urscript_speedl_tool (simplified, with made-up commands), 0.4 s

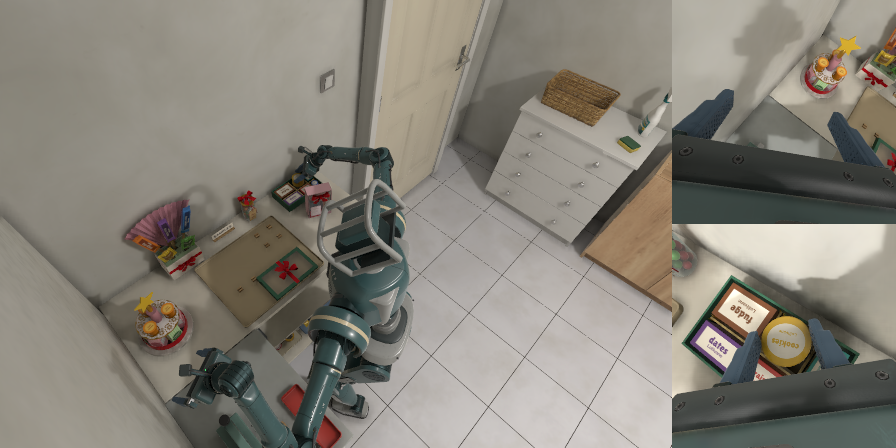R -154 1412 1349, -65 76 1, 2 0 100, 56. L -346 1059 311, -71 67 22, 30 0 96, 110. Base. Camera 1494, 2 80 60, 100 -2 0

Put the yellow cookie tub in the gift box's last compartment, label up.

right: speedl(in_tool([-0.030, -0.004, 0.037, -0.04, -0.02, -0.04]), a=5)
right: rq_move(128)
left: speedl(in_tool([0.000, 0.000, 0.000, 0.00, 0.00, 0.00]), a=5)
left: rq_move(0)
set_base([0.000, 0.000, 0.000])
